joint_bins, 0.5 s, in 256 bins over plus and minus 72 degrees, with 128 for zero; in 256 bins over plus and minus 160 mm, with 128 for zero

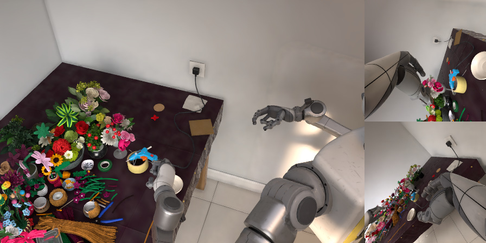R joints 11 34 -22 102 -82 43 -154, 514 -53 207, -23 96 -17, 97 21 -13, 40, tips 14 23 134, 25 79 136, 6 79 135, -11 44 71. L joints -34 66 1 124 -52 -9 64, 465 439 215, 76 28 -59, -57 72 -40, 18, tips 16 -27 122, 18 -75 124, 7 -47 80, -11 -44 71. Torso joints 740. Camera -210 648 1176, 64 -30 -71, -42 -91 0

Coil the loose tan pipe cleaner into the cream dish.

128 128 128 128 128 128 128 100 128 128 128 128 128 128 128 128 128 128 128 128 142 123 98 142 157 65 129 45 128 128 128 128 128 128 128 128 128 128 128 128 128
